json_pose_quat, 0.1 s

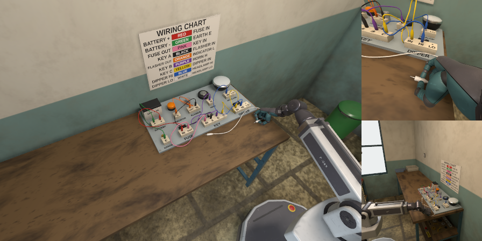R 623 -26 -5, -6 44 -90, 100 -4 -9, 0, tips 19 37 103, 22 57 102, 7 32 72, -8 28 66, -17 31 57. Base. Camera 158 648 841, 60 -23 -76, -39 -92 -3
{"arm": {"position": [0.623, -0.026, -0.005], "rotation": [0.186, -0.711, -0.666, -0.132], "gripper": 0.000, "thumb": [0.019, 0.037, 0.103], "index": [0.022, 0.057, 0.102], "middle": [0.007, 0.032, 0.072], "ring": [-0.008, 0.028, 0.066], "little": [-0.017, 0.031, 0.057]}, "base": [0.000, 0.000, 0.000]}

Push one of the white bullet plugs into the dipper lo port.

{"arm": {"position": [0.623, -0.025, -0.002], "rotation": [0.186, -0.709, -0.668, -0.131], "thumb": [0.019, 0.047, 0.098], "index": [0.021, 0.047, 0.097], "middle": [0.007, 0.033, 0.070], "ring": [-0.008, 0.028, 0.063]}}
